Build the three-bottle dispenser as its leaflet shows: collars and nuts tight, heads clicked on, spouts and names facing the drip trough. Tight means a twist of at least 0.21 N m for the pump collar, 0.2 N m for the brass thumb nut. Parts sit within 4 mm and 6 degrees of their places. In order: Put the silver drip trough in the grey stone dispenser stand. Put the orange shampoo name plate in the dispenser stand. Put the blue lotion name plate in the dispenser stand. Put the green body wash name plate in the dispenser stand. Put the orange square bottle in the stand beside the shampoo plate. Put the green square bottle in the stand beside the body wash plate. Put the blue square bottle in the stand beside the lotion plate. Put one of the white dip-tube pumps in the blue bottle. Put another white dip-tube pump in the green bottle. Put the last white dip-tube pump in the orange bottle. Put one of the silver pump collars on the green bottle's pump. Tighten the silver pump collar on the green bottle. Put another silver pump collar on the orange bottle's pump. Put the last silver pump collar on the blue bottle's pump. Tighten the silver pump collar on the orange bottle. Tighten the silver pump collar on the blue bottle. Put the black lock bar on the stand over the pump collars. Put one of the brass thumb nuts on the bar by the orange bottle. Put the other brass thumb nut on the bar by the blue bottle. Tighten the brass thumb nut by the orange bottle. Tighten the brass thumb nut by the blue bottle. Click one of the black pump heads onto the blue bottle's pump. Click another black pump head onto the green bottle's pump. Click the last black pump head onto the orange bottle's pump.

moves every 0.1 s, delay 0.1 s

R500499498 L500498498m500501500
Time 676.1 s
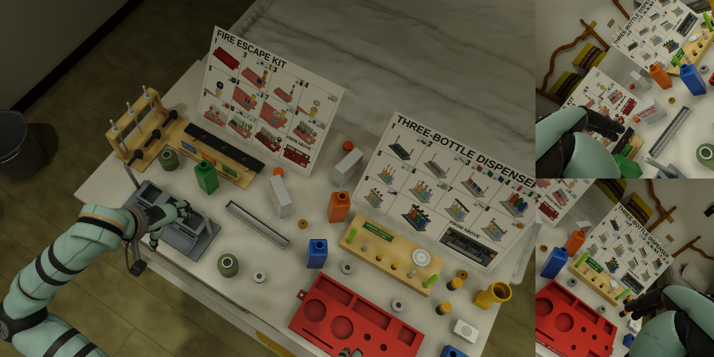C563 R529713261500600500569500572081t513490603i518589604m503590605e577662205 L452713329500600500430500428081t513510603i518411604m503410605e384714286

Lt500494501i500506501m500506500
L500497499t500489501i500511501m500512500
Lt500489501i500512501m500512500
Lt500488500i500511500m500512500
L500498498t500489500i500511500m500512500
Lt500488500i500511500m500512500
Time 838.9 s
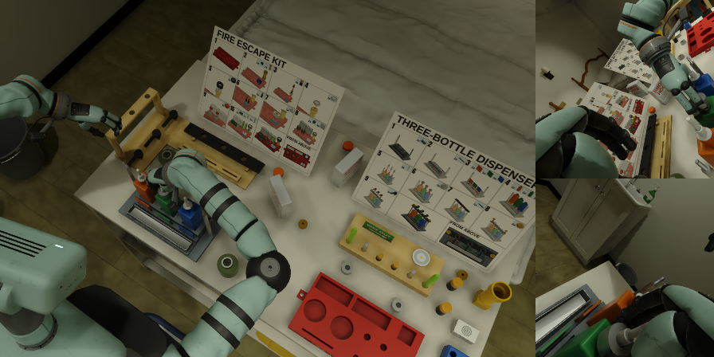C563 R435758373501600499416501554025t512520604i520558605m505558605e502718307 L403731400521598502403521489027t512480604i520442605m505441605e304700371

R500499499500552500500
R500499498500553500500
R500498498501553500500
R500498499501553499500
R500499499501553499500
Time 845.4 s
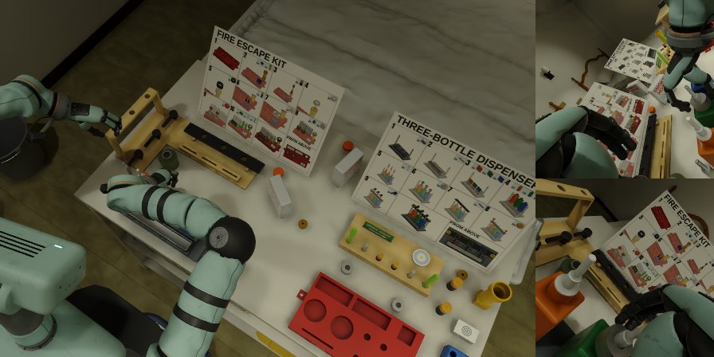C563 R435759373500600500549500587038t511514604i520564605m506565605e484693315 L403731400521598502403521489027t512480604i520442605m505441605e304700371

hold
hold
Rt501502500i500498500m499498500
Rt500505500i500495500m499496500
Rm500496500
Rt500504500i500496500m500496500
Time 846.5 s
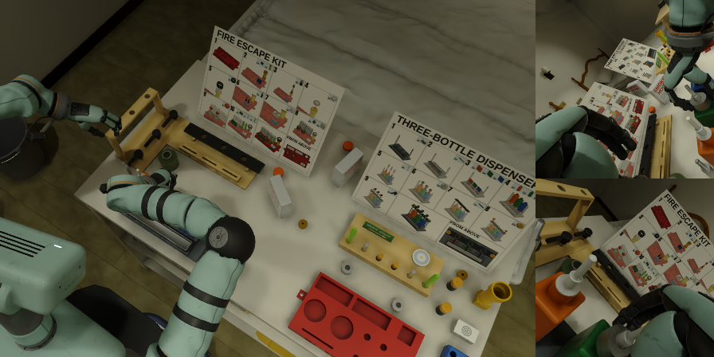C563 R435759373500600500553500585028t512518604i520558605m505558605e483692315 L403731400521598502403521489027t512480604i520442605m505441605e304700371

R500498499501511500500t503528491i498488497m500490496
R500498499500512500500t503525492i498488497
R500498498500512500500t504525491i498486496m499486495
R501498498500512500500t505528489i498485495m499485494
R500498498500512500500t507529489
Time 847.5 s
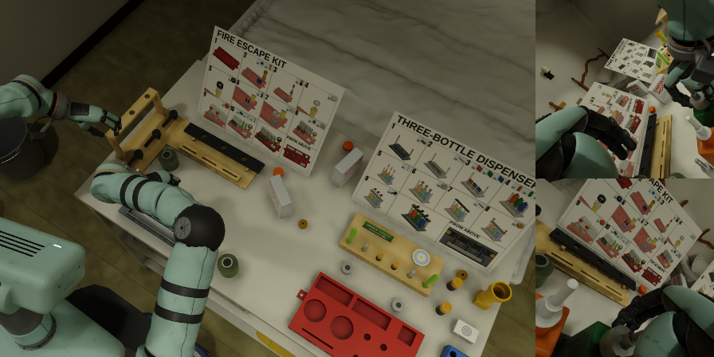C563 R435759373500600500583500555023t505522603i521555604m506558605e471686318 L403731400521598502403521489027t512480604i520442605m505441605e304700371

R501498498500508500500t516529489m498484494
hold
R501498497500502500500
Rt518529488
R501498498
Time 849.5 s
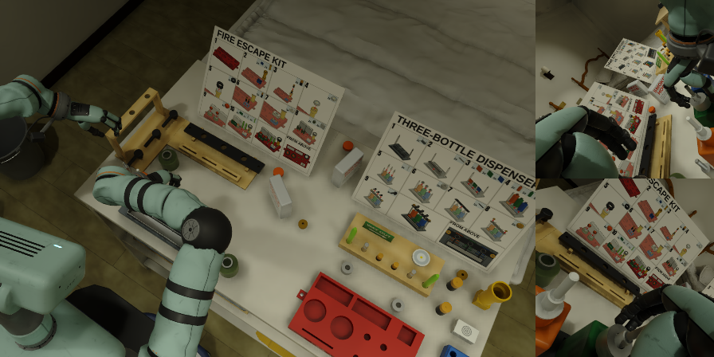C563 R435756373500600500577500564042t512512604i520566606m505566605e474686317 L403731400521598502403521489027t512480604i520442605m505441605e304700371

R500467499
R502463497t500499500
R513468492500503500500
R525478485500507500500
R538488478500509500500
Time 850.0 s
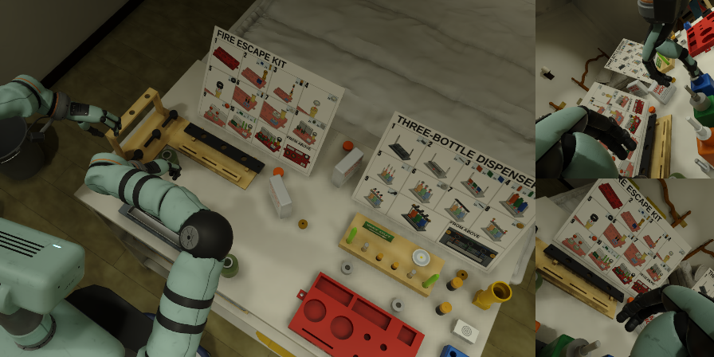C563 R440741370500600500580500560046t513510604i520569606m505569605e477676310 L403731400521598502403521489027t512480604i520442605m505441605e304700371

R549495473500509500500e535495476
R554500470499508500500e540500472
R555503469499508499500e539502469
R555505469499507499500
R554506469499507500500
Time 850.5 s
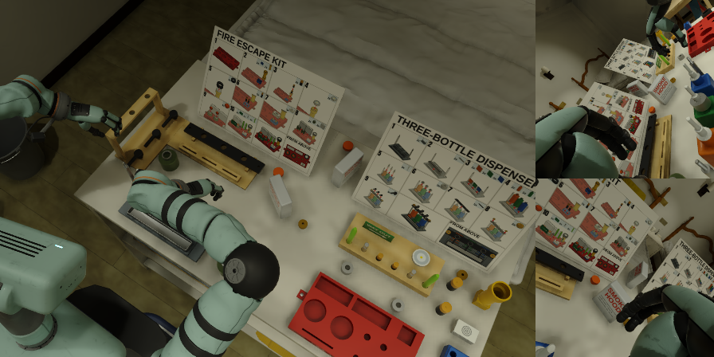C563 R466741356500600501588500548046t513510604i520569606m505569605e494674296 L403731400521598502403521489027t512480604i520442605m505441605e304700371

R554507469500507500500
R555508469500506499500
R555510469499506499500
R554510469499506499500
R554510469499505499500
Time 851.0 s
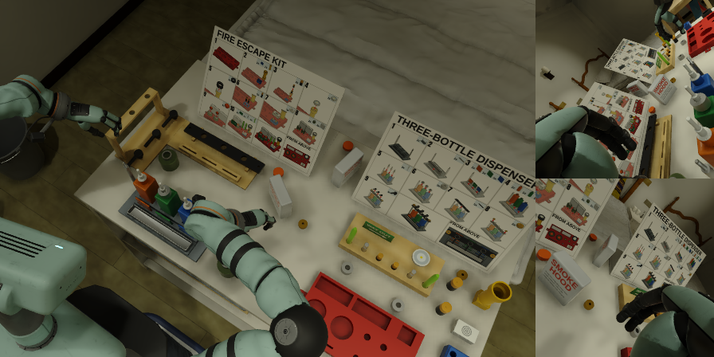C563 R499746338500600500593500537046t513510604i520569606m505569605e515682268 L403731400521598502403521489027t512480604i520442605m505441605e304700371

R554511469500505500500
R553511470500505500500
R553511470500505499500
R553511470500506499500
R553512470500506499500
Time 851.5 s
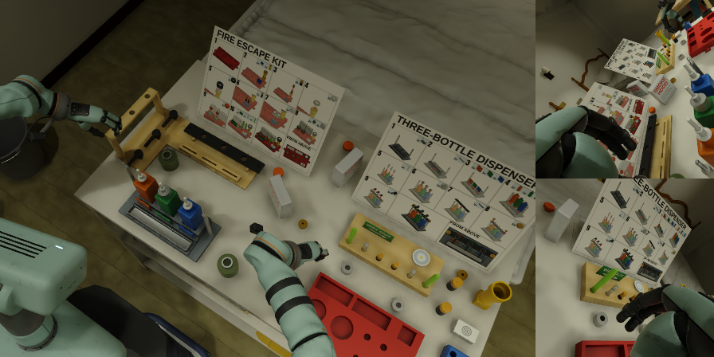C563 R526752323500600500596500529046t513510604i520569606m505569605e521690247 L403731400521598503403521489027t512480604i520442605m505441605e304700371

R552512470500505499500
R552513471500505500500
R552513471500506500500
R552514471500506499500
R551514471500506499500
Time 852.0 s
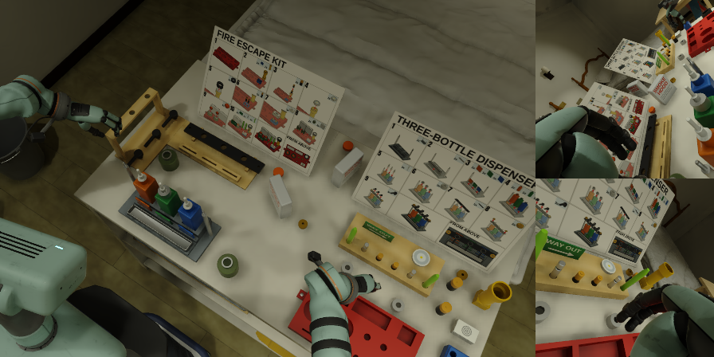C563 R558761305499600500599501517046t513510604i520569606m505569605e520697230 L403731400521598503403521489027t512480604i520442605m505441605e304700371

R551515472500506499500
R551516472501506499500e503504505
R550518472501507499500
R548519474500508499500
R545521476500509499500
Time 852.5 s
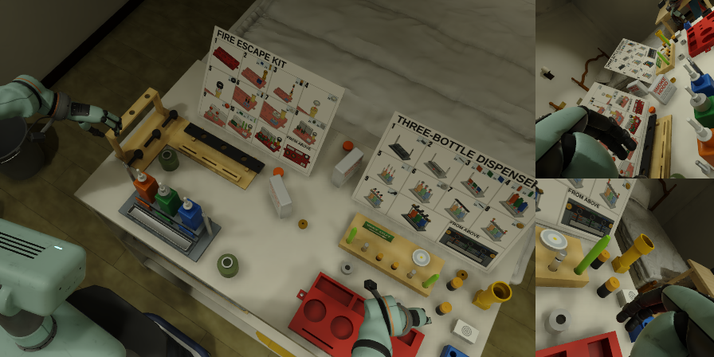C563 R584771291499600500600501506046t513510604i520569606m505569605e521700230 L403731400521598503403521489027t512480604i520442605m505441605e304700371

R534520482501508499500
R521518489501507499500
R510510495
hold
R498499502500501499500
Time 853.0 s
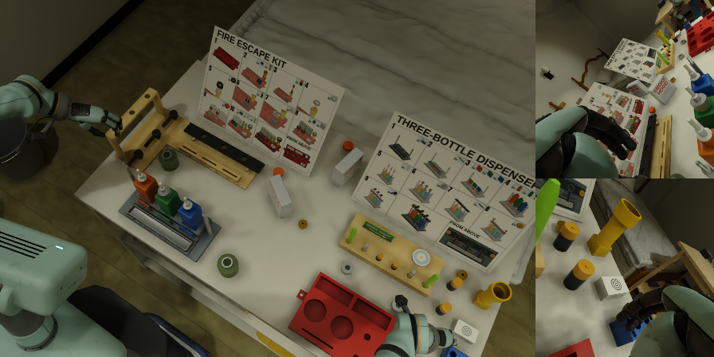C563 R598780283499600500600501495046t513510604i520569606m505569605e524705238 L404731400521598503403521489027t512480604i520442605m505441605e304700371

hold
hold
R499498500
hold
R498498500
R497497500
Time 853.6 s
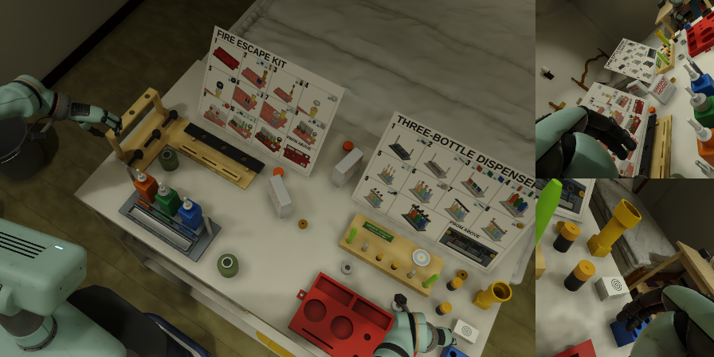C563 R598780284500600500600500494046t513510604i520569606m505569605e524705238 L403731400521598503403521489027t512480604i520442605m505441605e304700371

R498497500
hold
hold
B500501500
B504509501
B511522501
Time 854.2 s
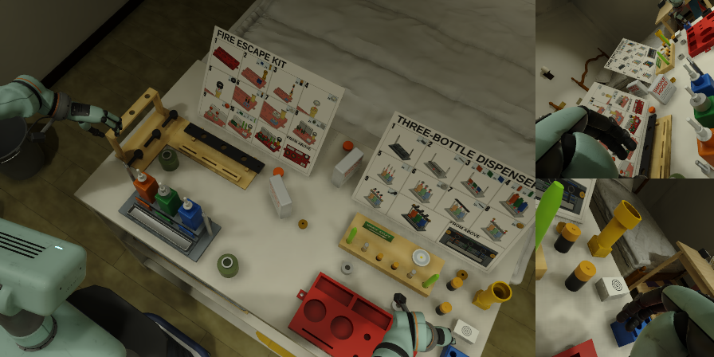C563 R598780284500600500600500494046t513510604i520569606m505569605e523705240 L403730400521598503403521489027t512480604i520442605m505441605e303700372

B517534501
B520540502
B519538503
B514528502
B506513501
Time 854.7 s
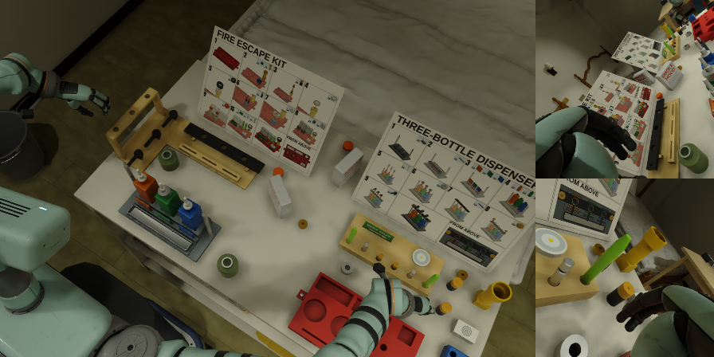C563 R586779306500600499600500495046t513510604i520569606m505569605e513705259 L391732421521598502403521488027t512480604i520442605m505441605e292700389

hold
hold
hold
hold
hold
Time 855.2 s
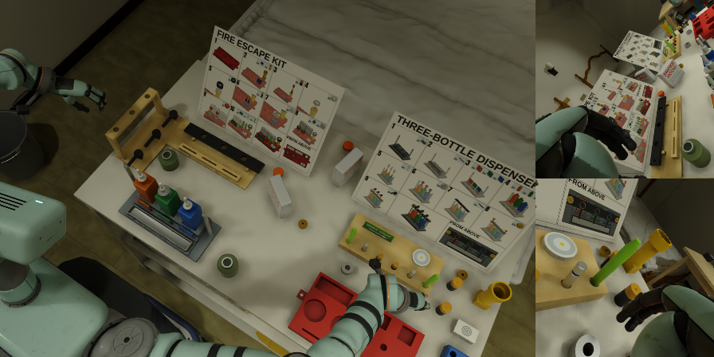C563 R586780305500600501600500495046t513510604i520569606m505569605e512705259 L391730419521598503403521488027t512480604i520442605m505441605e291700390

hold
hold
hold
hold
R500504499t500498500i500502500m500502500
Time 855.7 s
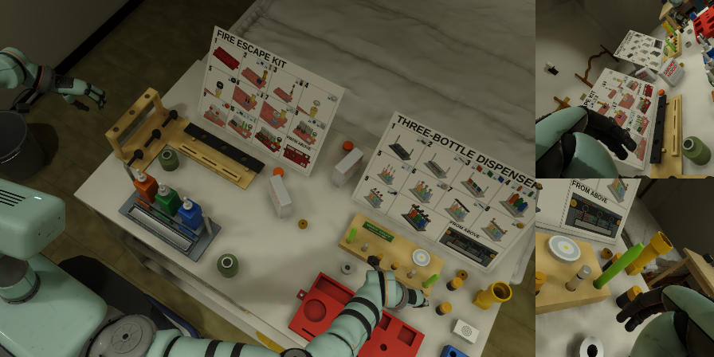C563 R586780305500600500600500495046t513510604i520569606m505569605e512705259 L390730420521598503403521488027t512480604i520442605m505441605e291700390

R500509499500499500500t500496500i500503500m500504500
R500506499t500497500i500503500
hold
R499499499
hold
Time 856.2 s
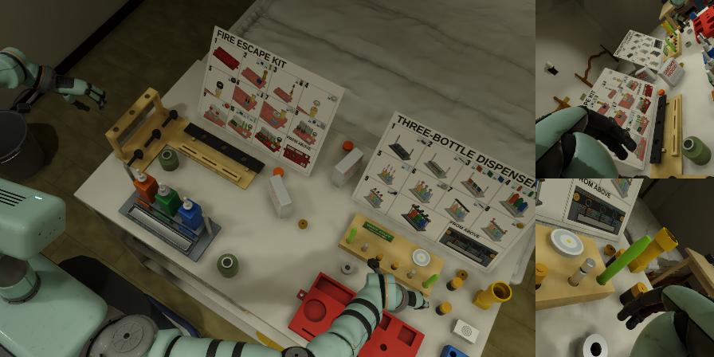C563 R586783305500600500600500496052t512507604i520572606m505572605e513707260 L391731420521598503403521488027t512480604i520442605m505441605e291700390

hold
hold
R499505501t500505500i500496500m500495500
R498513502
R498516501t500505500i500496500m500495500
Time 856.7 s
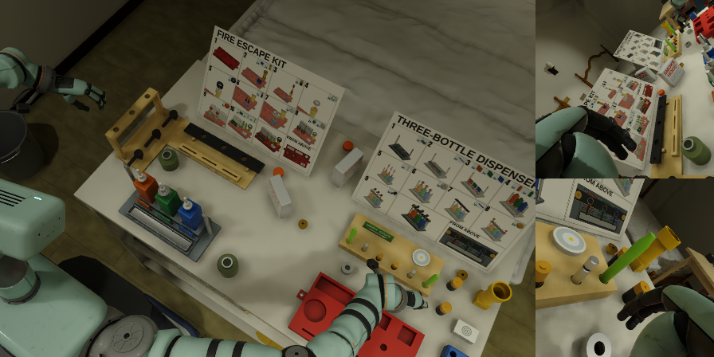C563 R586785306500600500600500496049t513509605i520570606m505570605e513707261 L390731420521598503403521488027t512480604i520442605m505441605e291700390

R499515501t500505500i500495500m500495500
R499511501t500504500i500495500m500495500
R499507499t500504500i500495500m500495500
R499503499t500504500i500494500m500495500
Rt500504500i500494500m500495500
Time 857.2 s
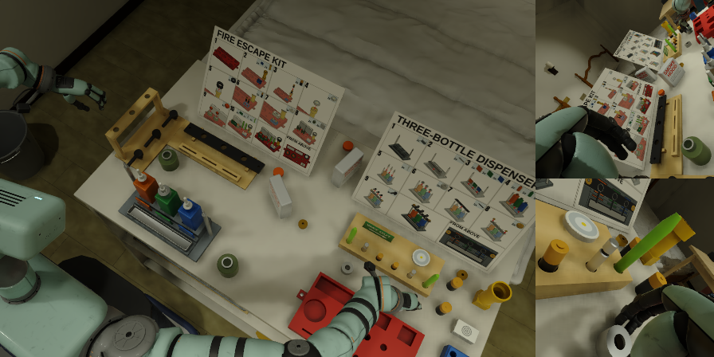C563 R586792306500600500600500496034t513516605i520562606m505562605e514711264 L390731420521598503403521488027t512480604i520442605m505441605e291700390

Rt500504500i500494500m500495500
Rt500504500i500494500m500495500
Rt500499500i500498500m500495500
Rt500504499i499497499m500499499
Rt501513497i499494498m500496498
Rt502521494i499491497m500494497
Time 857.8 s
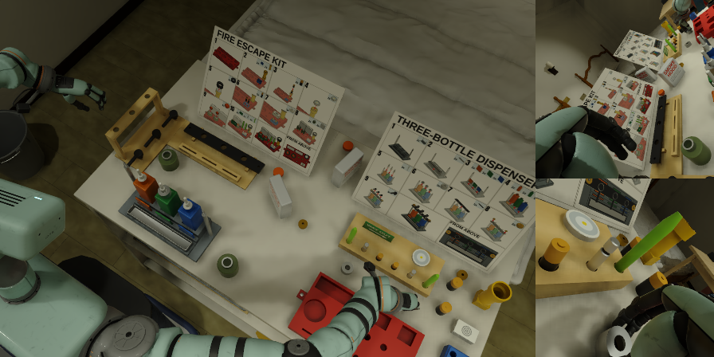C563 R586792306500600500600500496028t513517605i520557606m505557605e514711264 L390731420521598503403521488027t512480604i520442605m505441605e291700390

Rt502522494i499490497m500492497
Ri498489497m500491497
R498496500t501516497i498490498m500493498
R493485502500496500500t501514497i499491498m500494498
R485473506500491500500
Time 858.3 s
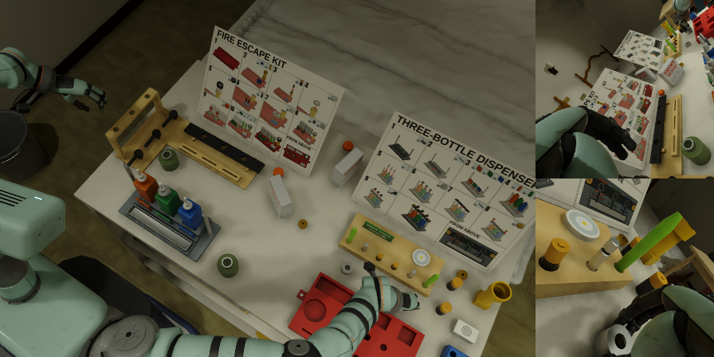C563 R586792306500600500600500496025t513520604i520557605m505557605e514711263 L390731420521598503403521488027t512480604i520442605m505441605e291700390

R471466512500484500500t502515496
R457465518500479500500t502518495i498490497m499493498
R449467522500479500500t503519495i498489497
R447469524500480501500t503520494m500492497
R445472525500482501500
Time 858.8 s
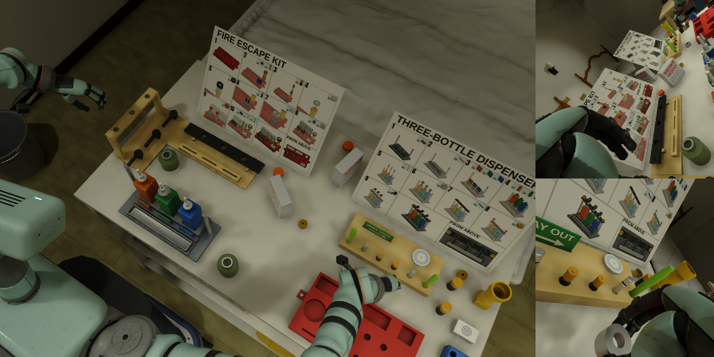C563 R568776314501600500597499526024t512520604i520557606m505556605e509702250 L390731420521598503403521488027t512480604i520442605m505441605e291700390

R444474525499484501500
R444474525499485501500
R443475525500486502500
R442477525500486502500
R443477525500486501500
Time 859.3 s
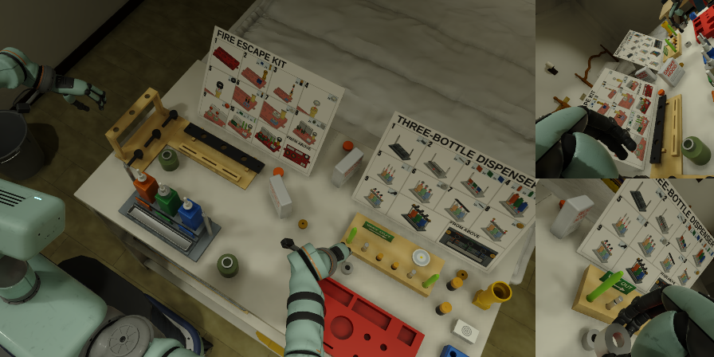C563 R535761330501600500583500556024t513520604i521557606m506556605e506698245 L390731420521598503403521488027t512480604i520442605m505441605e291700390

R443478526500486501500e504493517
R442479526500487501500e505491523
R441479526500487501500e505490528
R442480525500487501500
R442481525500487501500
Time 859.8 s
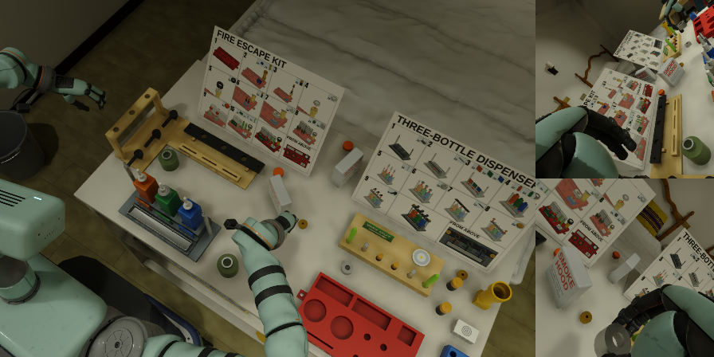C563 R507751343501600500568500573024t513520604i521557606m506556605e508694254 L390731420521598503403521488027t512480604i520442605m505441605e291700390

R442481526500487501500
R441482526500486501500
R441483526500486501500
R441484526500486501500e488482550
R442485526500486501500
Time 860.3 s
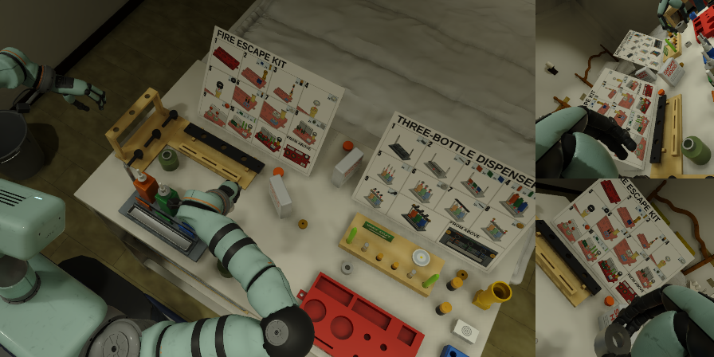C563 R475741358501600499548500588024t513520604i521557606m506556605e508687277 L390731420521598503403521488027t512480604i520442605m505441605e291700390

R441487525500485501500
R440489525500484501500
R441491526501482501500
R441494526501480501500
R443500525501477501500
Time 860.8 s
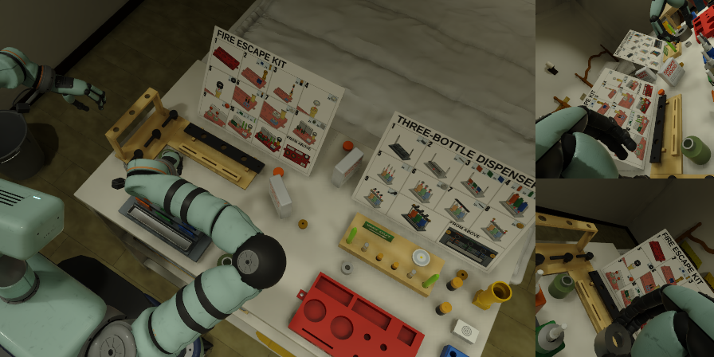C563 R439735374501600499516501599024t513520604i521557606m506556605e493680309 L390731420521598503403521488027t512480604i520442605m505441605e291700390

R448507523501476501500
R463514516501479501500t504520494i498488496
R480517508501485501500
R492511502501492501500
R498503499
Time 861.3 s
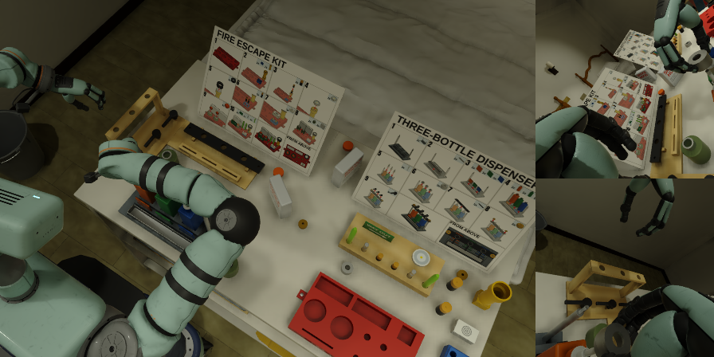C563 R418741384501600499480502598024t514520604i521557605m506556604e487688323 L390731420521598503403521488027t512480604i520442605m505441605e291700390

hold
R500499499
R500499499500500501500
hold
R502498499t501520494m499493498
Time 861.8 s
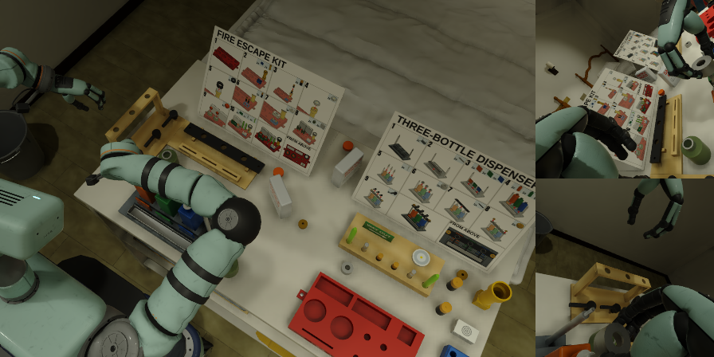C563 R418742384500600499479501598024t514520604i521557605m506556604e487689323 L390731420521598503403521488027t512480604i520442605m505441605e291700390

R504498498501500502500
R504499497501500503500
R504499497501500503500
R503500498500500503500
R502502499
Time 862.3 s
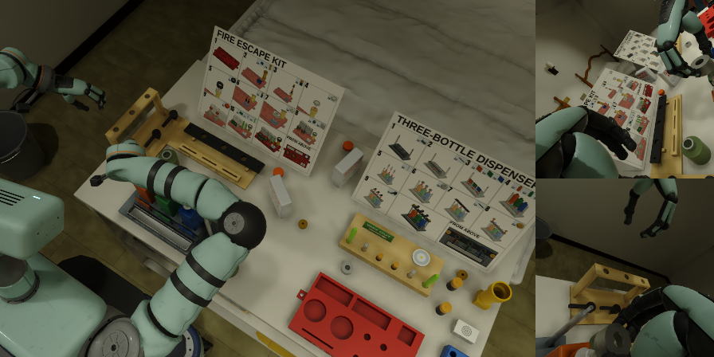C563 R420742384496600500479499598024t513520604i521557605m505556605e490690321 L390731420521598503403521488027t512480604i520442605m505441605e291700390

R501504499
R500504499
R500504498
R501504498
R501503498
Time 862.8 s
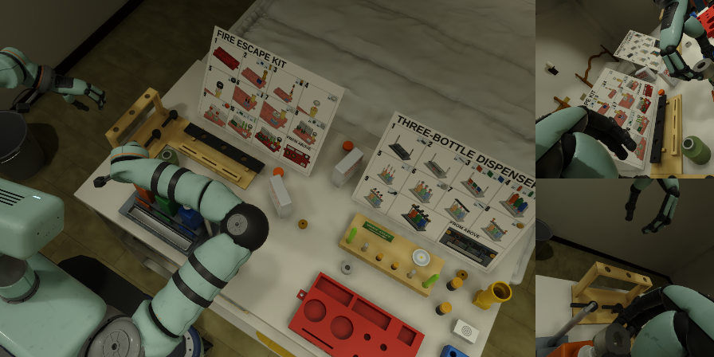C563 R420744384495600500479499598024t513520604i521557605m505556605e490692322 L390731420521598503403521488027t512480604i520442605m505441605e291700390

R500504498
R500504499
R500504499
R500504498
R500504498
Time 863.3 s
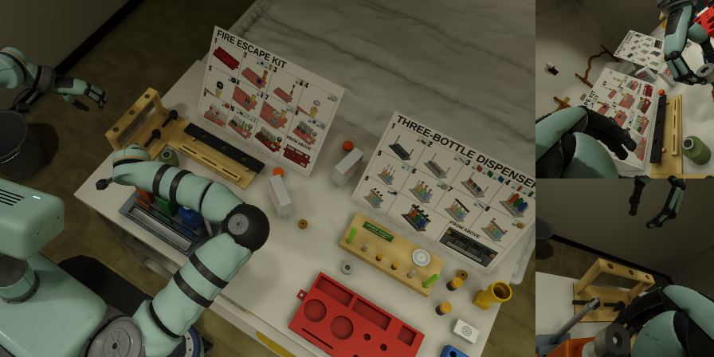C563 R420747384495600500479499598024t513520604i521557605m505556605e491694322 L390731420521598503403521488027t512480604i520442605m505441605e291700390

R500503499
R500503499
R500504498
R500504498
R500504498t501520494
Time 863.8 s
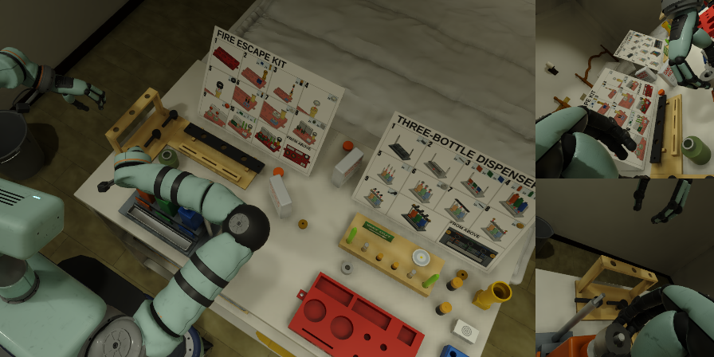C563 R420750384495600500479499598024t513520604i521557605m505556605e491696323 L390731420521598503403521488027t512480604i520442605m505441605e291700390

R500504499
R500504499
R501504498
R501504498
R500504499
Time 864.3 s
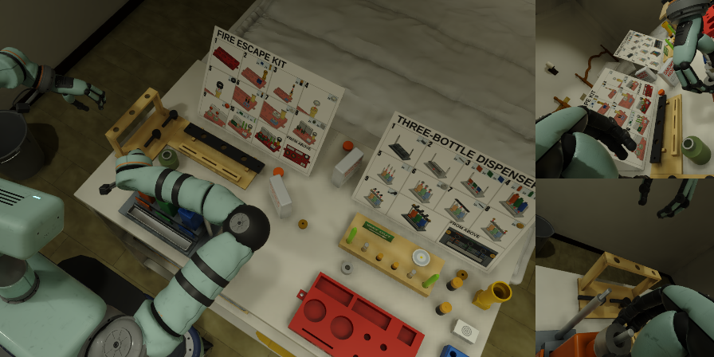C563 R420754383495600500479499598024t512520604i520557605m505556605e491699323 L390731420521598503403521488027t512480604i520442605m505441605e291700390

R500504499
R500503499
R500502498
hold
hold
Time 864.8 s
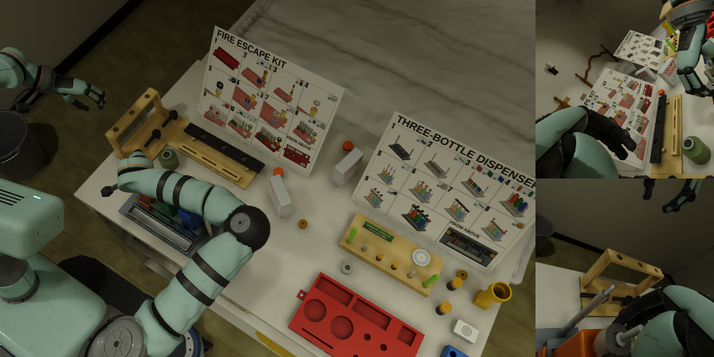C563 R420756383495600500479499598024t512520604i521557605m505556605e491700324 L390731420521598503403521488027t512480604i520442605m505441605e291700390

hold
Rt501510498i499494499m500496499 Lt500506501i500493501m500494500
R501499499t501500500i500499500m500499500 Lt500512501i500488501m500488500
Rt500499500i500501500m500501500 Lt500512500i500487500m500488500
R500497499t500499500i500502500m500502500
R500487499t500499500i500502500m500503500
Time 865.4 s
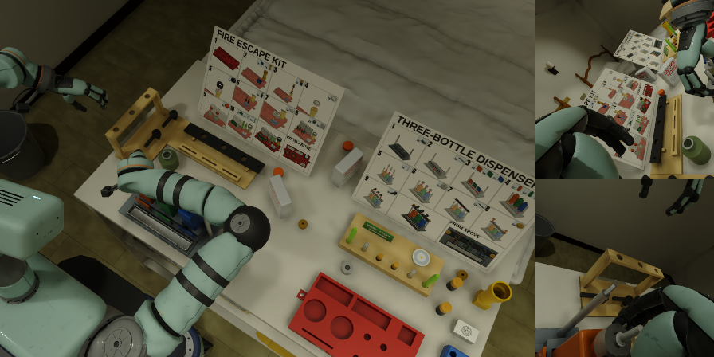C563 R420756384495600500479499598027t513518605i521558606m505557605e491700324 L390731420521598503403521488046t512489605i520432606m505431606e291700390

R500476498t500498500i500503500m500503500
R501466498t500492500i500508500m500509500
R503461497i499509500m500509500 L501497496
R514469492 L508494489500499502500
R529481488t500498500 L517493479499498505500
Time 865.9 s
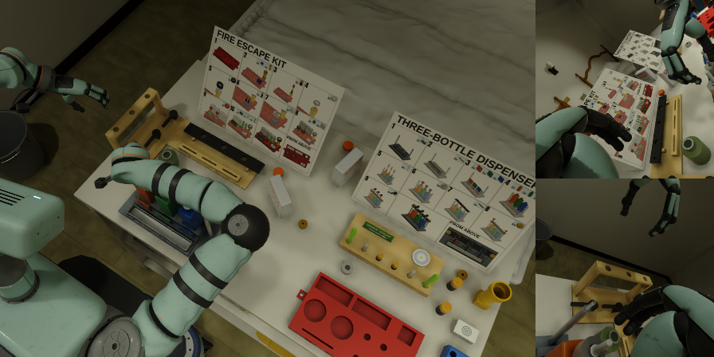C563 R421741383495600500479499598043t513511605i520567606m505566605e492690318 L391730419521598503403521488053t512493604i520428605m505428605e292700391

R545492482 L527497467499498506500
R555500478500500499500m500501500 L534503458499498506500
R558505476 L536508455499497506500
R558509476 L535511454499497505500
R557511477 L533515456499498505500
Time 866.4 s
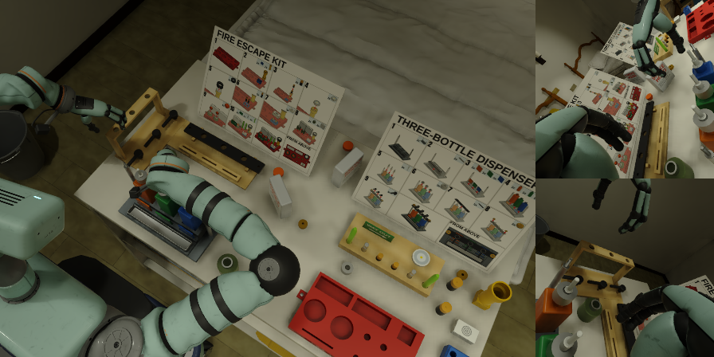C563 R445739374495600501479498598046t512510605i520569606m505568605e505694299 L405732402510599502402510484053t512493604i520428605m505428605e305701400

R557512477499500499500 L531518460499498505500
R558514477 L523519470499498505500
R557515477500500499500 L514518480499498504500
R555515477 L506510490
R555516478499500498500 L500502497
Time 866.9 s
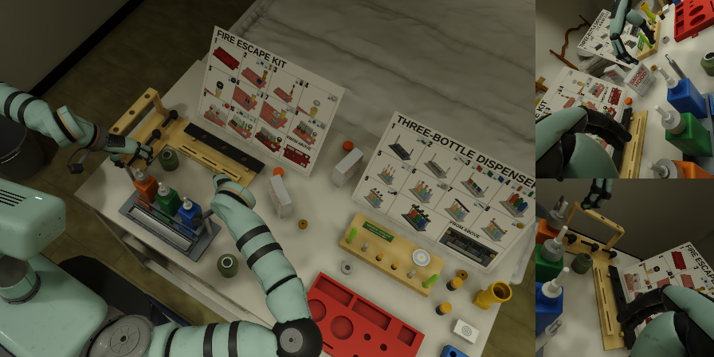C563 R480748360496600501479498598046t512510605i520569606m505569605e512701266 L419743383500600501402500479053t512493604i520428605m505428605e329703409

R555516478 L498499499
R555517478e496500478
R555519478500500499500
R555519478
R554520478
